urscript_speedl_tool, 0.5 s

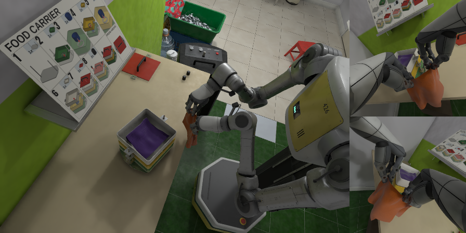R 200 800 555, -15 97 -18, -84 -23 -49, 0, tips 18 44 134, 25 56 136, 6 60 134, -11 51 131. L 214 800 471, -18 96 20, 98 19 0, 1, tips 16 -38 136, 25 -53 135, 7 -58 136, -11 -51 132. Base. Camera 1817, 11 83 54, 99 -14 0

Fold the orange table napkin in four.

speedl(in_tool([0.095, 0.102, -0.010, -0.32, -0.18, 0.45]), a=5) # right
rq_move(255) # right
set_thumb([0.000, 0.000, 0.000]) # right
set_index([0.000, 0.000, 0.000]) # right
set_middle([0.000, 0.000, 0.000]) # right
set_ring([0.000, 0.000, 0.000]) # right
speedl(in_tool([-0.113, -0.088, -0.047, 0.13, 0.10, 0.47]), a=5) # left
rq_move(255) # left
set_thumb([0.000, -0.009, -0.003]) # left
set_index([-0.001, 0.003, -0.001]) # left
set_middle([0.000, 0.000, 0.000]) # left
set_ring([0.000, 0.000, 0.000]) # left
set_base([0.000, 0.000, 0.000])
